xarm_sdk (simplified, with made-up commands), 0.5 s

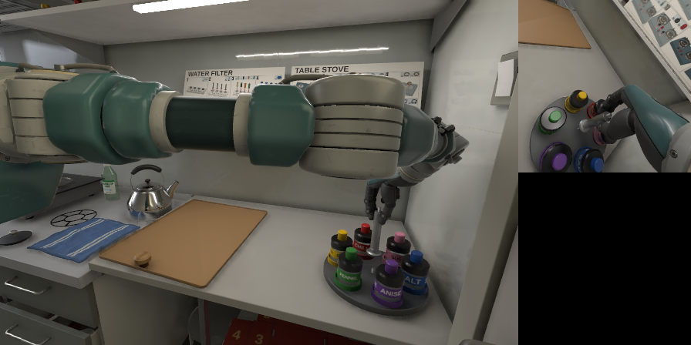R 456 -607 1035, -1 1 -100, 86 52 0, 11, tips 15 33 124, 24 59 126, 6 60 125, -10 42 56, -22 42 51. Base. Camera -174 -502 1303, 92 29 -27, 31 -95 0
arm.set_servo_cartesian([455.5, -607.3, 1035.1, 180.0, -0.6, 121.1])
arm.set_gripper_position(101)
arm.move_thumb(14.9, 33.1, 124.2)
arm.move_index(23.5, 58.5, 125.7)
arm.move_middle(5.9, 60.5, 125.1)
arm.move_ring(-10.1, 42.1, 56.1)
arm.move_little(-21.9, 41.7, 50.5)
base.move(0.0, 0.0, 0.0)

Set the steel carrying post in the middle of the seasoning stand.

arm.set_servo_cartesian([454.4, -614.2, 1002.9, 180.3, -0.3, 122.7])
arm.set_gripper_position(0)
arm.move_thumb(16.3, 51.1, 118.2)
arm.move_index(22.4, 50.4, 122.4)
arm.move_middle(5.6, 51.7, 121.4)
arm.move_ring(-10.5, 41.5, 56.8)
arm.move_little(-21.5, 41.7, 50.5)
